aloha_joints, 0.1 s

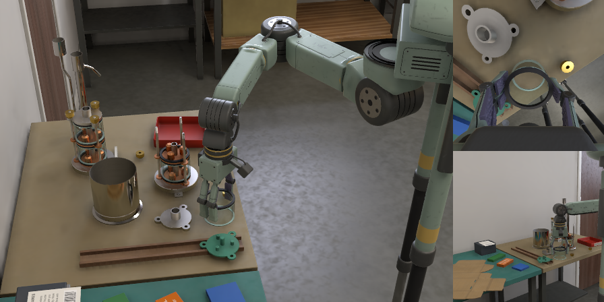R joints 44 91 -94 129 -92 86 -77, 578 128 39, 0 0 -100, -32 -95 0, 74. Torso joints 580. Base. Camera 267 1300 1026, 20 -80 -57, -97 -24 0
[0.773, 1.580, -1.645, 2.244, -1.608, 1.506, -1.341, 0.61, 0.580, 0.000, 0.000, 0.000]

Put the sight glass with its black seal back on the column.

[0.773, 1.583, -1.641, 2.245, -1.603, 1.508, -1.341, 0.55, 0.580, 0.000, 0.000, 0.000]
